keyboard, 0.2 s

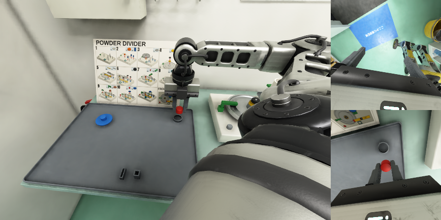R 54 327 371, 0 100 0, 100 0 -8, 27. L -428 223 -287, 0 100 0, 68 0 73, 110. Base. Head -47 42. Camera 421, 0 67 74, 100 0 0

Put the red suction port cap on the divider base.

R> d44 r6 s14 x13
